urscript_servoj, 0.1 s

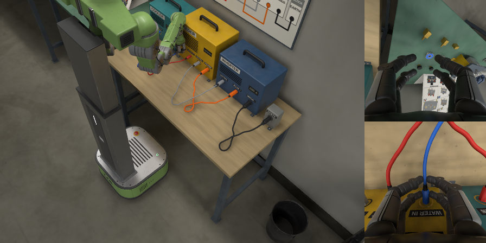R joints -31 21 29 50 137 124 79, 523 72 901, -1 0 -100, 3 100 0, 3, tips 19 -10 147, 18 10 146, -18 14 145, -18 -13 146. L joints 54 -29 52 93 148 104 28, 336 549 972, 30 40 -87, -46 86 23, 36, tips 18 26 147, 18 -26 146, -18 -26 146, -18 26 147. Torso joints 791. Base. Camera -554 -1129 2337, 40 43 -81, 74 -67 1
servoj([-0.5441, 0.3629, 0.4986, 0.8778, 2.3887, 2.1688, 1.3874]) # right
rq_move(248) # right
set_thumb([0.019, -0.010, 0.147]) # right
set_index([0.018, 0.010, 0.146]) # right
set_middle([-0.018, 0.014, 0.145]) # right
set_ring([-0.018, -0.013, 0.146]) # right
servoj([0.9495, -0.5034, 0.9072, 1.6218, 2.5833, 1.8197, 0.4852]) # left
rq_move(181) # left
set_thumb([0.018, 0.026, 0.147]) # left
set_index([0.018, -0.026, 0.146]) # left
set_middle([-0.018, -0.026, 0.146]) # left
set_ring([-0.018, 0.026, 0.147]) # left
set_torso([0.791])
set_base([0.000, 0.000, 0.0000])

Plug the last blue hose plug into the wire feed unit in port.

servoj([-0.5434, 0.3629, 0.5039, 0.8767, 2.3841, 2.1771, 1.3798]) # right
rq_move(196) # right
set_thumb([0.019, -0.026, 0.147]) # right
set_index([0.018, 0.026, 0.146]) # right
set_middle([-0.018, 0.026, 0.146]) # right
set_ring([-0.018, -0.026, 0.147]) # right
servoj([0.9477, -0.5025, 0.9069, 1.6208, 2.5821, 1.8196, 0.4866]) # left
set_index([0.018, -0.027, 0.146]) # left
set_middle([-0.018, -0.027, 0.146]) # left
set_ring([-0.018, 0.027, 0.147]) # left
set_base([0.000, 0.000, 0.0001])
